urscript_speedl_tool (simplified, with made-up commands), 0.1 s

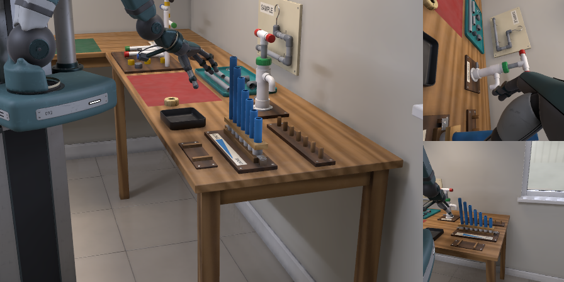R -20 420 1707, 52 85 -8, 43 -18 88, 96, tips 15 -12 123, 24 104 125, 6 106 126. Base. Camera 1408, 0 34 94, 100 0 0

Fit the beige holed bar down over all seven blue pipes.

speedl(in_tool([0.011, -0.012, -0.062, 0.01, 0.01, -0.03]), a=5)
rq_move(0)
set_thumb([0.000, 0.000, 0.000])
set_index([0.000, 0.000, 0.000])
set_middle([0.000, 0.000, 0.000])
set_base([0.000, 0.000, 0.00])
